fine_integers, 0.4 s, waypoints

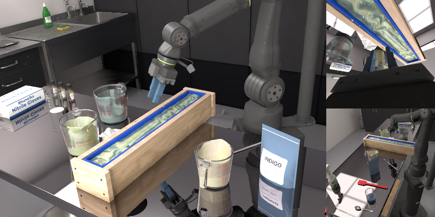R 460 71 179, 40 -1 -92, -24 96 -12, 30. Camera 602 1174 656, -14 -89 -43, -98 19 -7
45990,7127,17912,-3699,27108,-963,3010

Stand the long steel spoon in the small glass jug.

40348,13245,15507,-11302,25342,-3164,3010
